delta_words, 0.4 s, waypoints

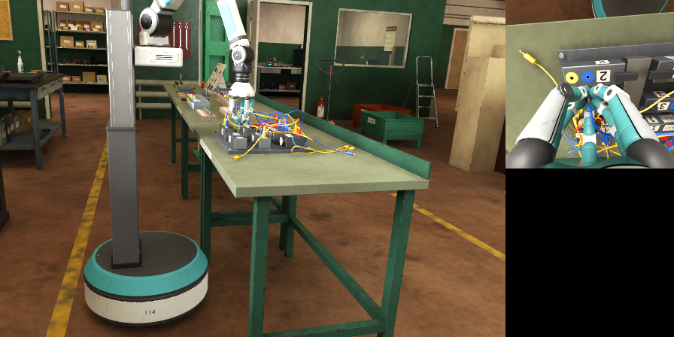R -37 270 1732, 0 100 0, 68 0 73, 7, tips 0 -13 147, 12 -3 147, 5 8 149, -7 9 150, -14 -1 147. Base. Camera 1259, 1 26 96, 100 -4 0

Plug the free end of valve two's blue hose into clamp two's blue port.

R right 0 close 7t500512493i497501498m492488492r507492495l507500497 B500500500
